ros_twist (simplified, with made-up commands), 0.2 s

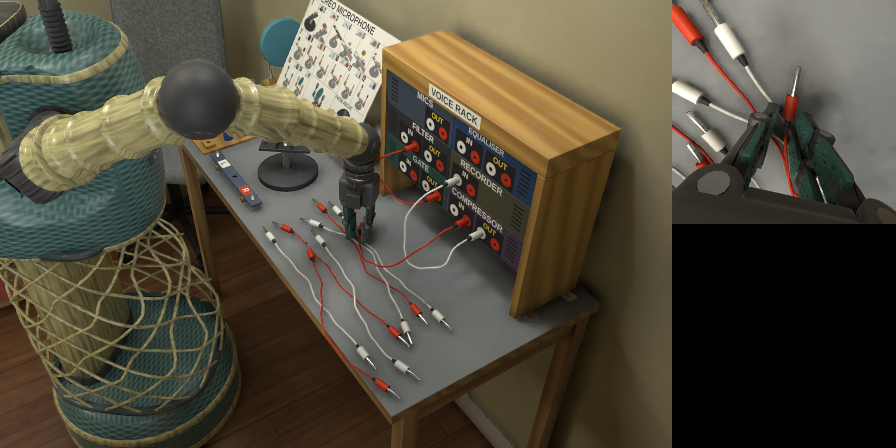R 685 -53 825, -1 -3 -100, 99 -16 -1, 24. Camera 834 -1209 1827, -13 75 -65, 99 15 -3

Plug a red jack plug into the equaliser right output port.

twist: {linear: {x: 0.005, y: 0.000, z: 0.000}, angular: {x: -0.12, y: 0.02, z: 0.00}}
gripper: {position: 0.022}
